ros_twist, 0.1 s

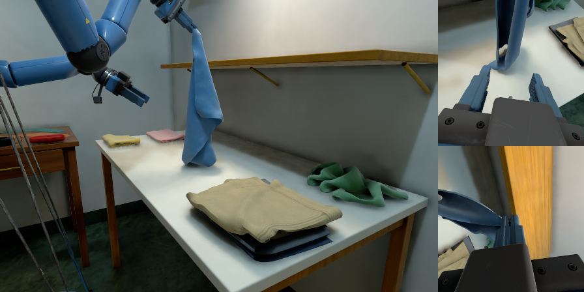R 600 -64 500, 78 -11 -61, 61 -8 79, 2. L 460 49 257, 65 -51 -56, -65 -75 -7, 60. Base. Camera 4 -904 350, 63 74 -25, 76 -65 0

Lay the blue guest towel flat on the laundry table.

right_twist: {linear: {x: 0.000, y: 0.000, z: 0.000}, angular: {x: 0.00, y: 0.00, z: 0.00}}
right_gripper: {position: 0.002}
left_twist: {linear: {x: 0.024, y: -0.117, z: -0.041}, angular: {x: -0.46, y: -0.31, z: -0.03}}
left_gripper: {position: 0.060}
cmd_vel: {linear: {x: 0.000, y: 0.000}, angular: {z: 0.00}}
